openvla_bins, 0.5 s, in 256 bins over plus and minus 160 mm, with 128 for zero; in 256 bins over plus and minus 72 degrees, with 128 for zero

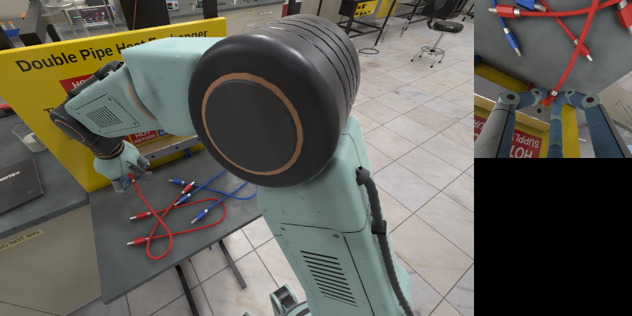R -290 55 572, -14 50 85, -85 38 -37, 9, tips 0 -17 145, 6 8 141, -3 8 140. Base. Head -31 46. Camera 1462, 0 -69 -72

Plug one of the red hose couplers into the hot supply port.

119 118 136 127 130 132 42 128 128 128 128 128 128 128 128 128 128 128 128 128 128
